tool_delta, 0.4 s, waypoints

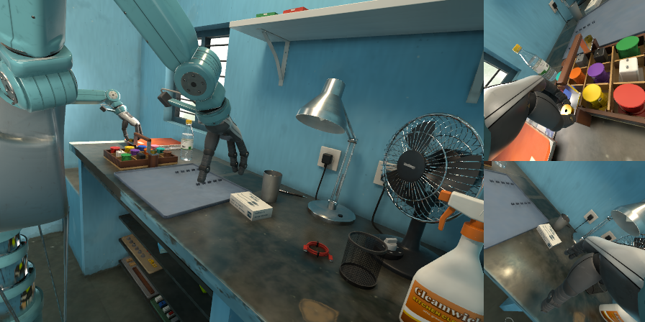R -24 170 525, 0 100 0, 61 0 80, 96, tips 15 -12 123, 21 106 124, 4 106 125. L -536 291 1261, 0 100 0, -100 0 -4, 19, tips 16 -31 124, 22 -65 125, 4 -65 125. Base. Camera 376, 3 25 97, 99 -13 0

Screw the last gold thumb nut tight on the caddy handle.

R500500500 L501500500500500516485t500490497i499505499m500504499 B500500500
